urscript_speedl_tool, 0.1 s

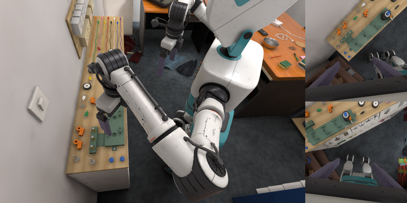R 123 532 594, 0 100 0, 48 0 88, 128. L -67 525 287, 0 100 0, 48 0 88, 128. Base. Camera 1617, 9 82 57, 99 -10 0

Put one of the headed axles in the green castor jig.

speedl(in_tool([0.000, 0.000, 0.000, 0.00, 0.00, 0.00]), a=5) # right
rq_move(0) # right
speedl(in_tool([0.000, -0.006, 0.002, 0.00, 0.00, 0.00]), a=5) # left
rq_move(0) # left
set_base([0.062, 0.001, 0.63])
